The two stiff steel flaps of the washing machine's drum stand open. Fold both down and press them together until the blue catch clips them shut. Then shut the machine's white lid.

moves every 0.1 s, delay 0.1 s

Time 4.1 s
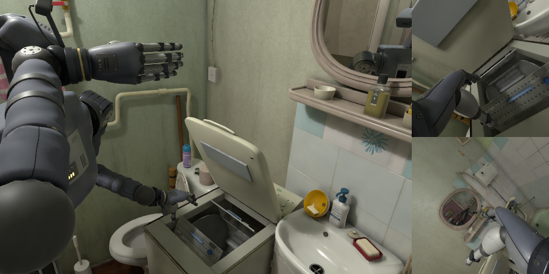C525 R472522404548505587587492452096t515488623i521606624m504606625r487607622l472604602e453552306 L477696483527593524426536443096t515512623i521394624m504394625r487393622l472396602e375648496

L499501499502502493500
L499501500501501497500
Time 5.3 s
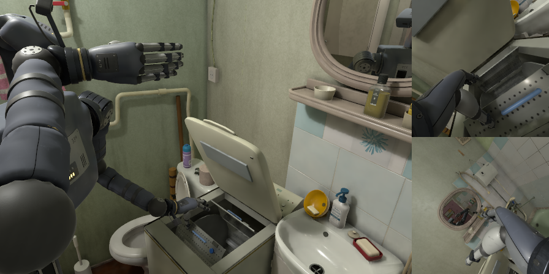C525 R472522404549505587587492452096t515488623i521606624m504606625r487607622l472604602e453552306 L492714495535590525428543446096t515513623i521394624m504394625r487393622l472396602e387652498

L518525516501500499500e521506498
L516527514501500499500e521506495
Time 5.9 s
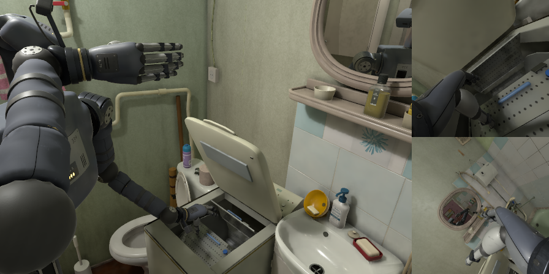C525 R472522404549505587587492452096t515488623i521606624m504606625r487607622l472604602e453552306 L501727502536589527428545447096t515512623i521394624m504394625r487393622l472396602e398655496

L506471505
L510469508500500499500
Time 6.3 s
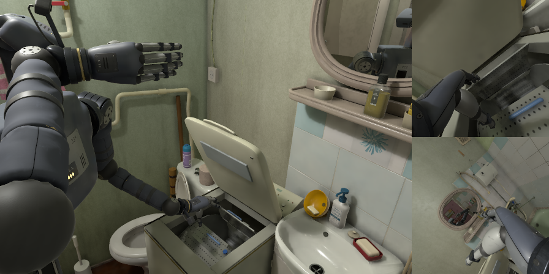C525 R472522404548505587587492452096t515488623i521606624m504606625r487607622l472604602e453552306 L505716506537588528429547447096t515512623i521394624m504394625r487393622l472396602e397654500

L517507514500500501500
L510516509498500503500
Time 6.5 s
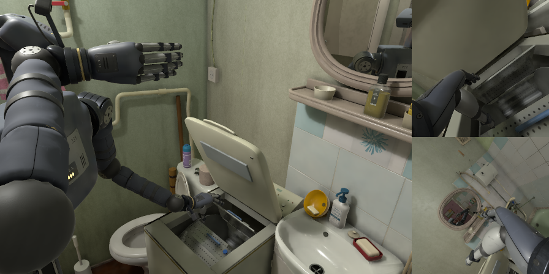C525 R472522404549505587587492452096t515488623i521606624m504606625r487607622l472604602e453552306 L509717509537589528429546447096t515512623i521394624m504394625r487393622l472396602e401654501

L499519499496500505500
L490519491494500508500e502499502
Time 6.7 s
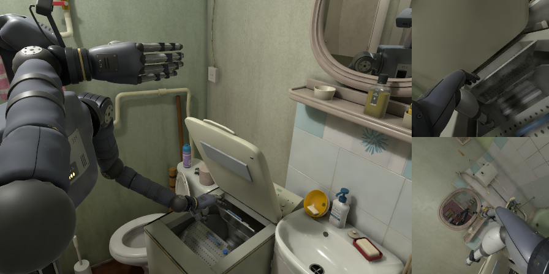C525 R472522404549505587587492452096t515488623i521606624m504606625r487607622l472604602e453552306 L509721509534591525427542446096t515512623i521394624m504394625r487393622l472396602e403654501

L483521486492500511500
L482522486490500514500
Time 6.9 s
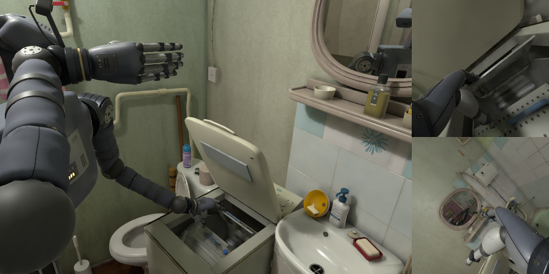C525 R472522404549505587587492452096t515488623i521606624m504606625r487607622l472604602e453552306 L505726506527594520424533444096t515512623i521394624m504394625r487393622l472396602e403654501

L486521488489500515500
L492517492490500514500
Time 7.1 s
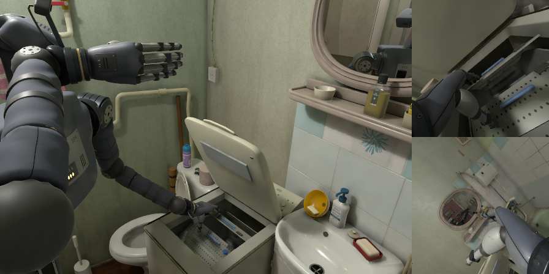C525 R472522404549505587587492452096t515488623i521606624m504606625r487607622l472604602e453552306 L502730503516598512421520442096t515512623i521394624m504394625r487393622l472396602e404653502

L494516494492500511500
L495515496495500507500
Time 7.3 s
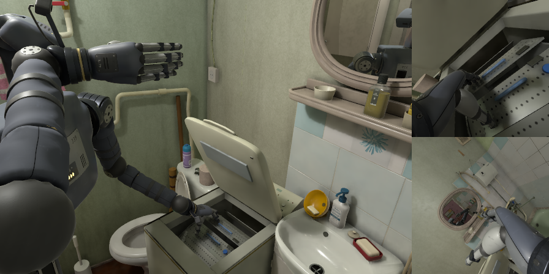C525 R472522404549505587587492452096t515488623i521606624m504606625r487607622l472604602e453552306 L500734501508600506420510441096t515512623i521394624m504394625r487393622l472396602e406653503

L496509498
L496505499499500501500
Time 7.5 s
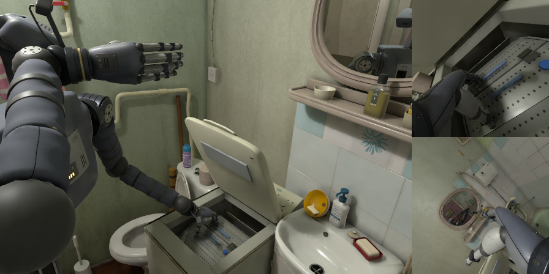C525 R472522404549505587587492452096t515488623i521606624m504606625r487607622l472604602e453552306 L500735501506600504420507440096t514513623i521394624m504393625r487393622l472396602e407653503

hold
Lt501500500
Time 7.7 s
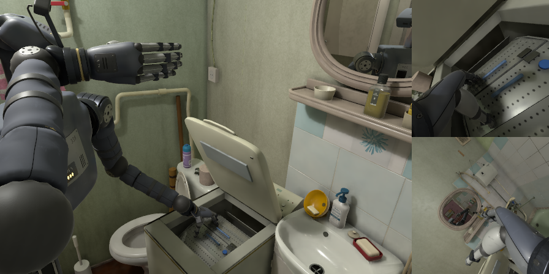C525 R472522404548505587587492452096t515488623i521606624m504606625r487607622l472604602e453552306 L499735501506600503420506441096t515512623i521394624m504392625r487393622l472396602e407653503

L498503500m500502501
L498494498501500499500m500503501
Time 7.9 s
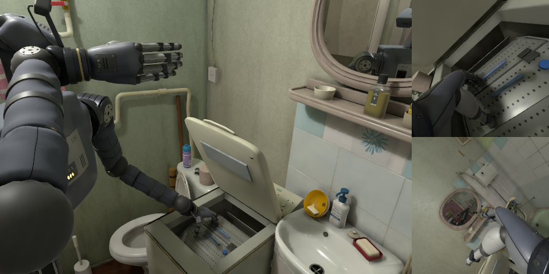C525 R472522404548505587587492452096t515488623i521606624m504606625r487607622l472604602e453552306 L499735501506600503420506441096t515512623i521394624m504392625r487393622l472396602e406653503

L497482496502500497500
L494464497503502494500m500501500e481492514
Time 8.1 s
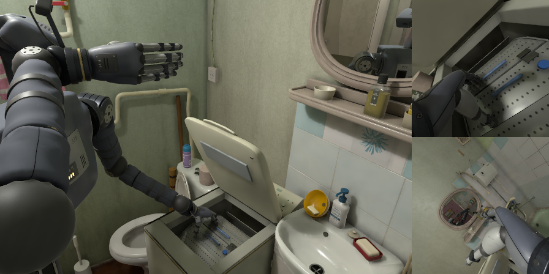C525 R472522404548505587587492452096t515488623i521606624m504606625r487607622l472604602e453552306 L499732500507600505420509441096t515512623i521394624m504394626r487393622l472396602e404653504

L490453501503506492500e474484525
L485454511502511491500m500499500e470474535
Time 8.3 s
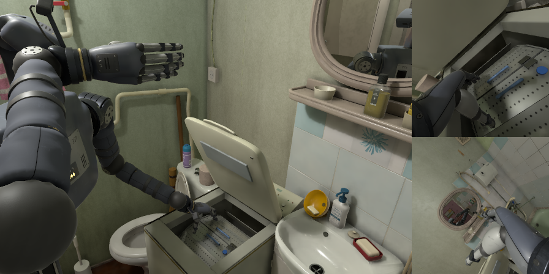C525 R472522404548505587587492452096t515488623i521606624m504606625r487607622l472604602e453552306 L497722500513599507418514444096t515512623i521394624m504394625r487393622l472396602e399650509

L482461519500514490500e468465541
L481466524498516490500e470458542
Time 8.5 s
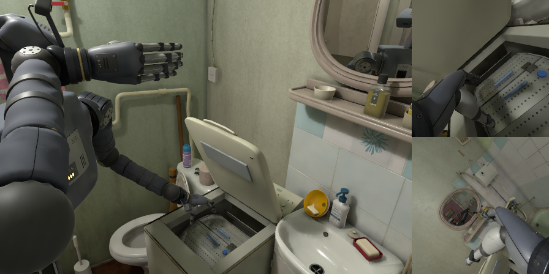C525 R472522404548505587587492452096t515488623i521606624m504606625r487607622l472604602e453552306 L493713504520598506414521452096t515512623i521394624m504394626r487393622l472396602e392643517

L482469525497517491500e472456537
L482470524498518492500
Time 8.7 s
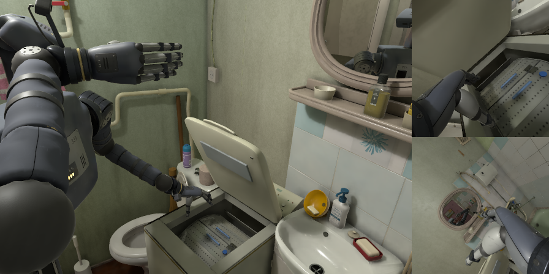C525 R472522404548505587587492452096t515488623i521606624m504606625r487607622l472604602e453552306 L490707509527596501411526463096t515512623i521394624m504394626r487393622l472396602e386633525

L481471524498517492500
L481471524498517491500
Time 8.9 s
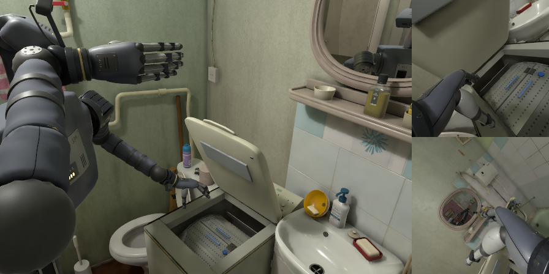C525 R472522404548505587587492452096t515488623i521606624m504606625r487607622l472604602e453552306 L486700514533594496408531475096t515512623i521394624m504394626r487393622l472396602e380624530

L481471525498517491500
L481472526498517492500
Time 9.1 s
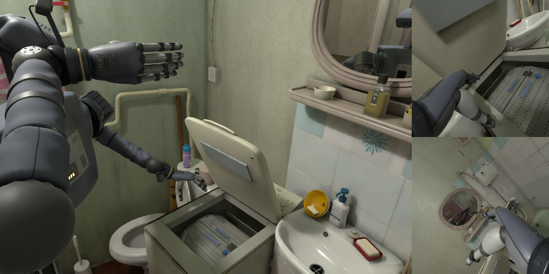C525 R472522404548505587587492452096t515488623i521606624m504606625r487607622l472604602e453552306 L482694518538592490408537486096t515512623i521394624m504394626r487393622l472396602e373619531

L482472526497517492500
L482472526497516492500
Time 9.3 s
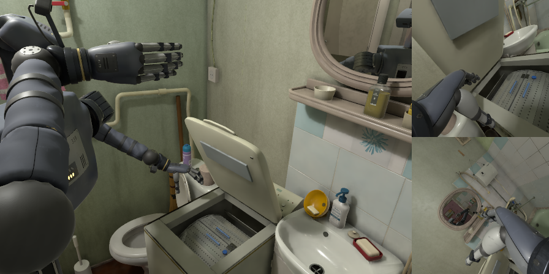C525 R472522404548505587587492452096t515488623i521606624m504606625r487607622l472604602e453552306 L478688524541589483409542497096t515512623i521394624m504394626r487393622l472396602e369615530

L482472526498516492500
L482471526498517491500
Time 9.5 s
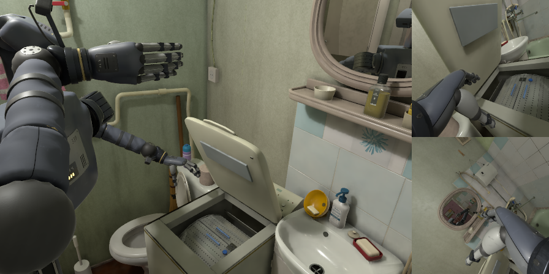C525 R472522404548505587587492452096t515488623i521606624m504606625r487607622l472604602e453552306 L474681529544587477412547507096t515512623i521394624m504394626r487393622l472396602e366613529

L482471526498517491500e497501497
L484470527497517491500e502510496
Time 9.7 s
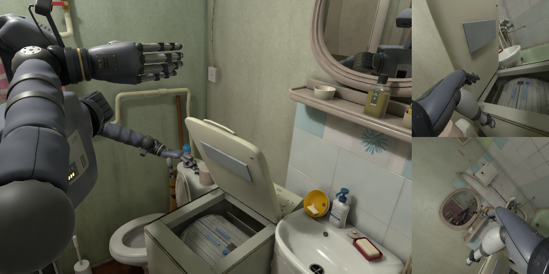C525 R472522404548505587587492452096t515488623i521606624m504606625r487607622l472604602e453552306 L471675534547583470417553517096t515512623i521394624m504394626r487393622l472396602e365612529

L489469528497517492500e511516498
L500468532498514494500e523512507
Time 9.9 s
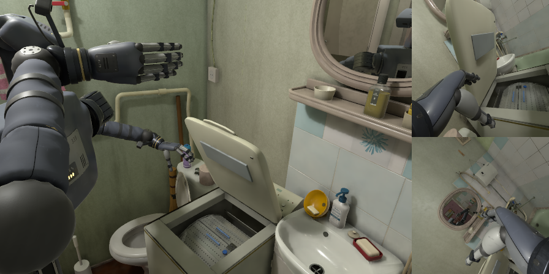C525 R472522404548505587587492452096t515488623i521606624m504606625r487607622l472604602e453552306 L467666542548579461425559528096t515512623i521394624m504394626r487393622l472396602e366616528

L514468535498511496500
L528471534499506497500
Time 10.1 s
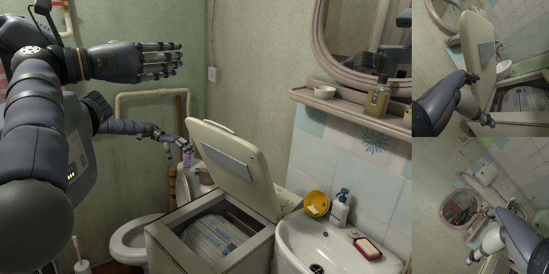C525 R472522404548505587587492452096t515488623i521606624m504606625r487607622l472604602e453552306 L470661547547578458428561532096t515512623i521394624m504394626r487393622l472396602e373616532

L537476529
L542482511500501500500
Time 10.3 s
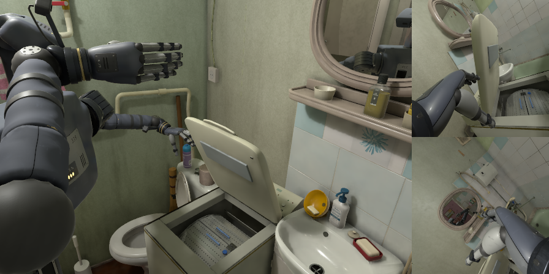C525 R472522404549505587587492452096t515488623i521606624m504606625r487607622l472604602e453552306 L477656554547577457429562533096t515512623i521394624m504394626r487393622l472396602e382614537

L542487492
L533493482
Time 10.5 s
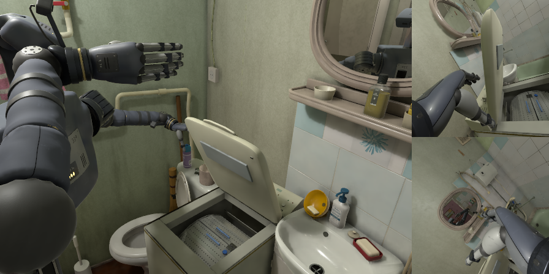C525 R472522404549505587587492452096t515488623i521606624m504606625r487607622l472604602e453552306 L487653553547577456429562534096t515512623i521394624m504394626r487393622l472396602e388613540

L521498480
L509500487
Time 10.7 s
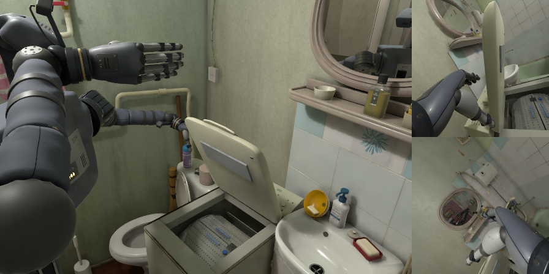C525 R472522404549505587587492452096t515488623i521606624m504606625r487607622l472604602e453552306 L492652549547577456429562534096t515512623i521394624m504394626r487393622l472396602e390613540

L502500495
hold
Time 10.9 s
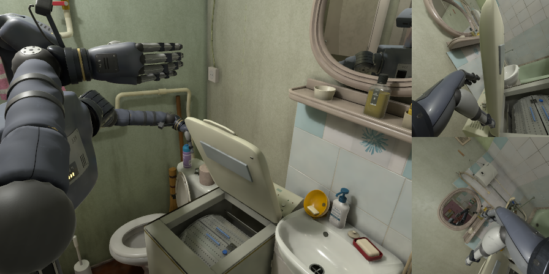C525 R472522404549505587587492452096t515488623i521606624m504606625r487607622l472604602e453552306 L492652548547577457429562534096t515512623i521394624m504394626r487393622l472396602e390613540

hold
L497503492500499500500
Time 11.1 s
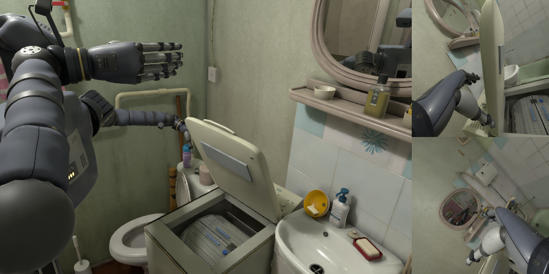C525 R472522404548505587587492452096t515488623i521606624m504606625r487607622l472604602e453552306 L492652548547577457429562533096t515512623i521394624m504394626r487393622l472396602e390613540

L493507482
L483511473501496503500
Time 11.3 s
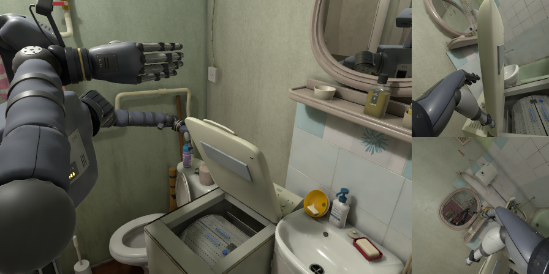C525 R472522404548505587587492452096t515488623i521606624m504606625r487607622l472604602e453552306 L490654543547577457428562532096t515512623i521394624m504394626r487393622l472396602e387614538

L475514468502493505500e460502485
L467520464503491507500e453502479
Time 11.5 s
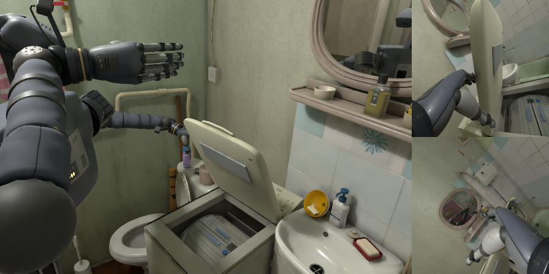C525 R472522405548505587587492452096t515488623i521606624m504606625r487607622l472604602e453552306 L485658537546580462423558528096t515512623i519393624m504394626r487393622l472396602e378614535

L466523464503489508500i503501501e454498477
L466526465502489508500
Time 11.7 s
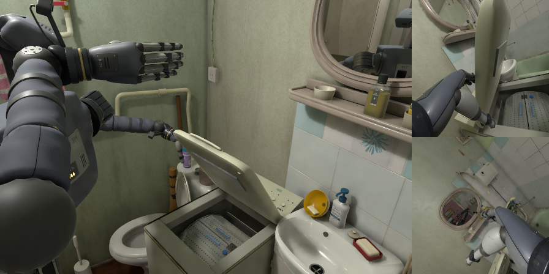C525 R472522404548505587587492452096t515488623i521606624m504606625r487607622l472604602e453552306 L479662532545583466419554524096t515512623i519393624m504394626r487393622l472396602e368614530

L468530466502490507500i504502501
L471536469502490506500
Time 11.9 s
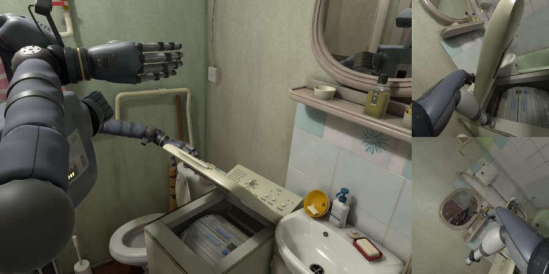C525 R472522404549505587587492452096t515488623i521606624m504606625r487607622l472604602e453552306 L471670523543586472414548516096t515512623i520394624m504394626r487393622l472396602e361613526

L473540472502491505500
L477544475501492503500
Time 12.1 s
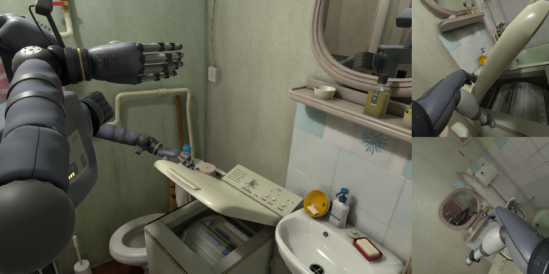C525 R472522404549505587587492452096t515488623i521606624m504606625r487607622l472604602e453552306 L467676519542587475412546512096t515512623i521394624m504394626r487393622l472396602e356614521

L480546479501493502500i502501501
L484548483501493501500
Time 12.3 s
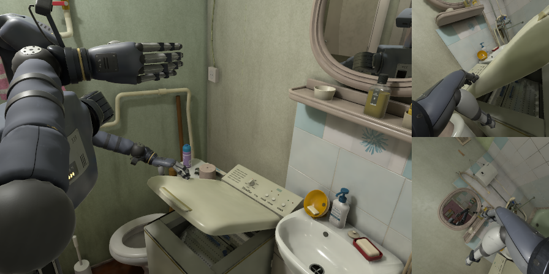C525 R472522404548505587587492452096t515488623i521606624m504606625r487607622l472604602e453552306 L462689514543588478411545506096t515512623i522394624m504394626r487393622l472396602e353619514

L488550486502494501500
L492550490502495499500e504538458
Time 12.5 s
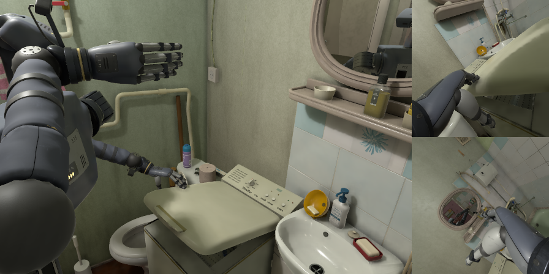C525 R472522404548505587587492452096t515488623i521606624m504606625r487607622l472604602e453552306 L460699511543588482411545502096t515512623i523396625m504393626r487393622l472396602e352626506

L495546493502496498500e509537459
L497537496i499498499e511528469
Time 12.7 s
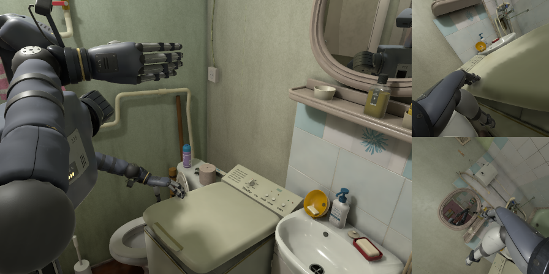C525 R472522404549505587587492452096t515488623i521606624m504606625r487607622l472604602e453552306 L459707510545587483411546501096t515512623i523397625m504393625r487393622l472396602e354634496

L498526498501499499500e510518482
L500513500i498497499e506509492
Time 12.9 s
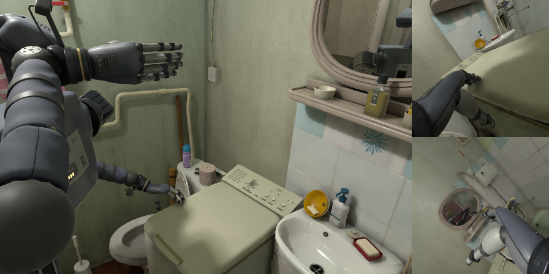C525 R472522404548505587587492452096t515488623i521606624m504606625r487607622l472604602e453552306 L459712510547587484412548500096t515512623i522397625m504391625r488393621l472396602e357639492

hold
Lm500505501
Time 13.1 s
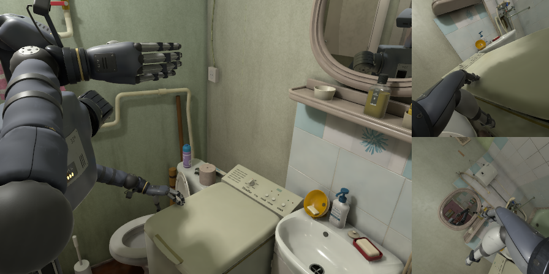C525 R471522403548505587587492452096t515488623i521606624m504606625r487607622l472604602e453552306 L459712509549586485413549500096t515512623i522394624m504389624r487391621l472396602e357640490

Li499500500m500507502r500503501
L501504501m500508502r500504501
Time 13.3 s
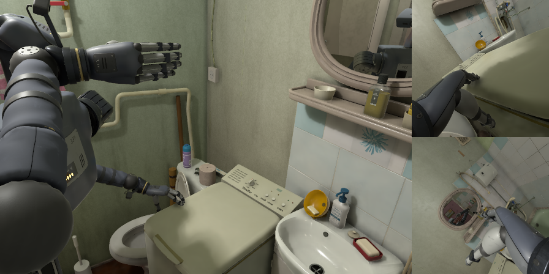C525 R471522404548505587587492452096t515488623i521606624m504606625r487607622l472604602e453552306 L459713509549586485413549500096t515512623i522393624m504389624r487391621l472396602e357640490

L501495500m500509502
L501483500m500509502r500504501
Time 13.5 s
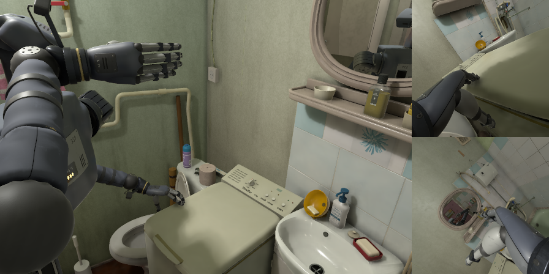C525 R472522404549505587587492452096t515488623i521606624m504606625r487607622l472604602e453552306 L459711509548587485412548500096t515512623i521394624m504394625r487394621l472396602e356639490

L501466500m500507501
L501453500m500499500r500499500
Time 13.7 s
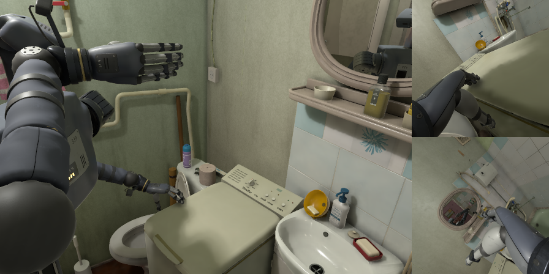C525 R472522404549505587587492452096t515488623i521606624m504606625r487607622l472604602e453552306 L459705509547587485412547500096t515512623i521394624m504398626r487395622l472396602e353634495

L500448499m500496499
L501450498
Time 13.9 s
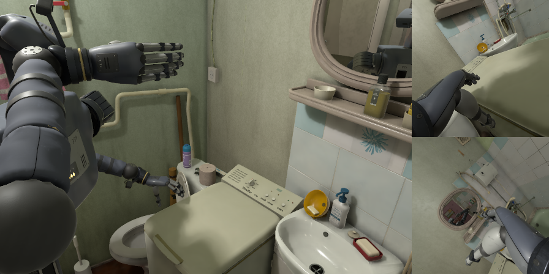C525 R472522404548505587587492452096t515488623i521606624m504606625r487607622l472604602e453552306 L459694509546587485412547500096t516512623i521394624m504396626r487394622l472396602e349626501

L502460498e491470520
L502472499m500499500e494478513
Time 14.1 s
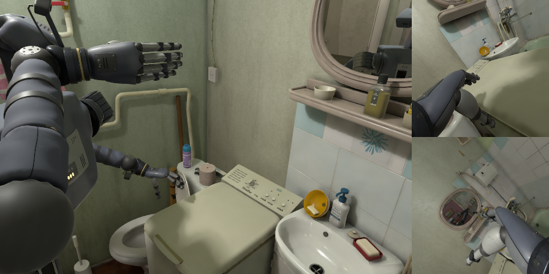C525 R472522404548505587587492452096t515488623i521606624m504606625r487607622l472604602e453552306 L459685509546587485412547500096t516512623i521394624m504394625r487393622l472396602e347619506

L501485500e497489506
hold
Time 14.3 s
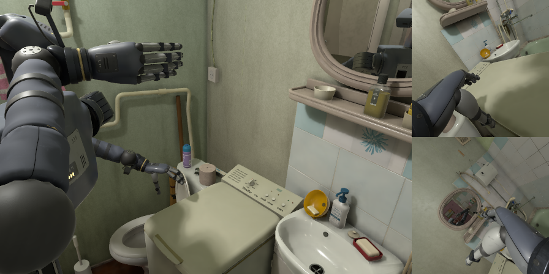C525 R472522404548505587587492452096t515488623i521606624m504606625r487607622l472604602e453552306 L460681509546587484412547500096t516512623i521394624m504394625r487393622l472396602e346616508

hold
hold
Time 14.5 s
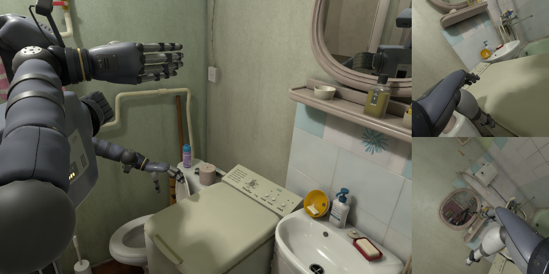C525 R472522404548505587587492452096t515488623i521606624m504606625r487607622l472604602e453552306 L460681509546587485412547500096t516512623i521394624m504394625r487393622l472396602e346616508

hold
hold
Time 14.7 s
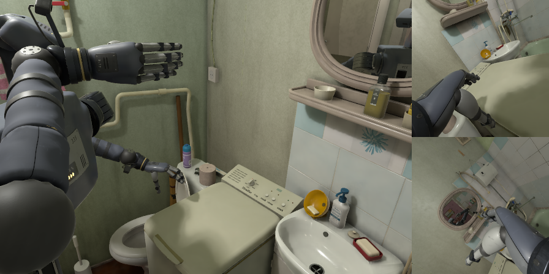C525 R472522404548505587587492452096t515488623i521606624m504606625r487607622l472604602e453552306 L460681509546587485412547500096t516512623i521394624m504394625r487393622l472396602e346616508

hold
hold
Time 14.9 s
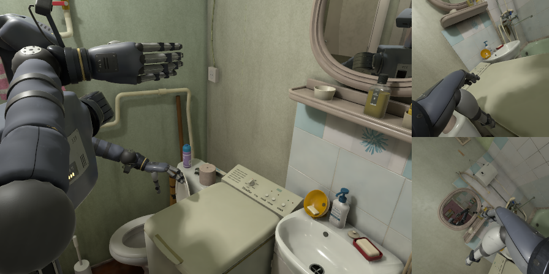C525 R472522404548505587587492452096t515488623i521606624m504606625r487607622l472604602e453552306 L460681509546587484412547500096t516512623i521394624m504394625r487393622l472396602e346616508

hold
hold
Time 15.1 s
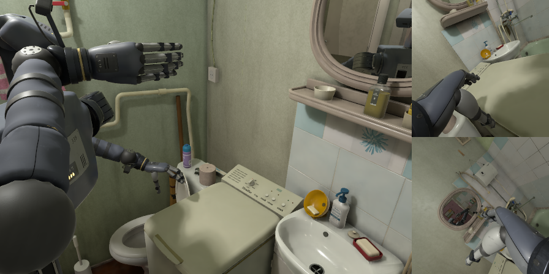C525 R472522404548505587587492452096t515488623i521606624m504606625r487607622l472604602e453552306 L460681509546587484412547500096t516512623i521394624m504394625r487393622l472396602e346616508

hold
hold
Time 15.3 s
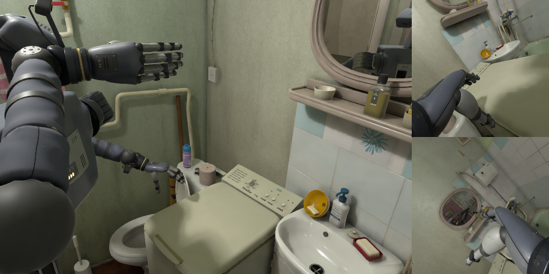C525 R472522404548505587587492452096t515488623i521606624m504606625r487607622l472604602e453552306 L460681509546587484412547500096t516512623i521394624m504394625r487393622l472396602e346616508

done
